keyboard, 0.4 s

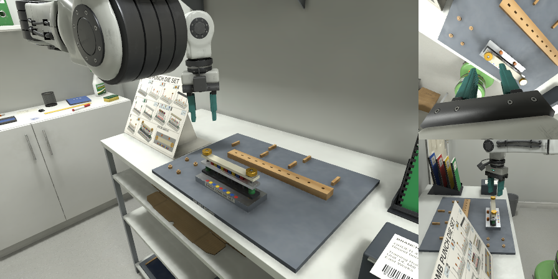R -31 226 687, 0 100 0, 100 0 -2, 46. Base. Camera 443, -3 40 92, 100 7 0

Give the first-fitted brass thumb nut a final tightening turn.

> r5
